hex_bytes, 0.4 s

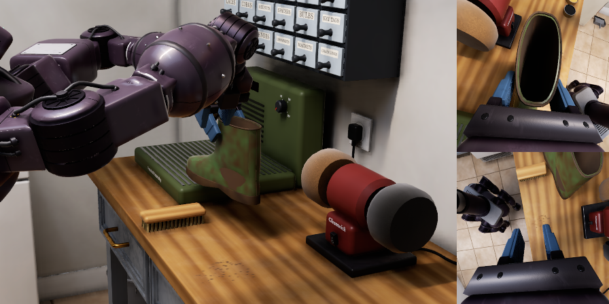R -24 291 1196, -19 87 46, 92 -1 40, 36. L 4 385 1433, 38 70 -60, -84 -1 -54, 61. Camera 614, 0 29 96, 100 -1 0

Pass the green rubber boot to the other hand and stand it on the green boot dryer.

8017E47F18008008009F44FB5CF4FB9787F968E75A
